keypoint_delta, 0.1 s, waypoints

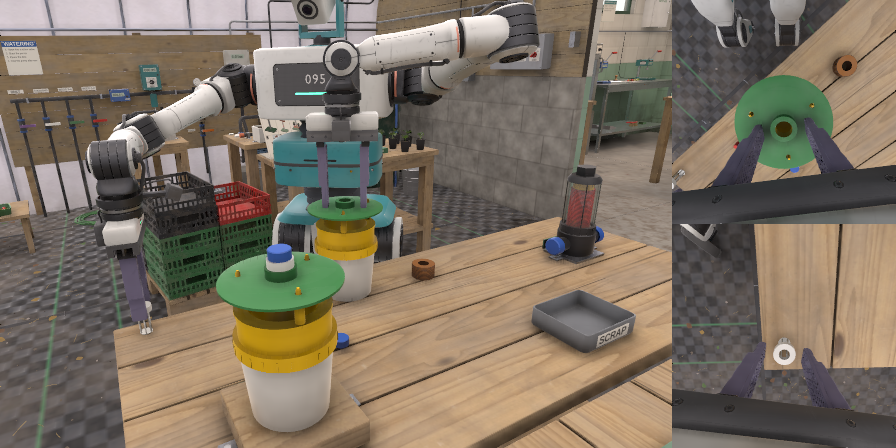R -357 395 712, 0 100 0, 30 0 -95, 54. L 9 256 849, 0 100 1, 100 0 -9, 62. Base. Camera 452, -1 34 94, 100 3 0

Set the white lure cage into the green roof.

R499500500511500473494500527 L500501500505500499496500501 B500500500
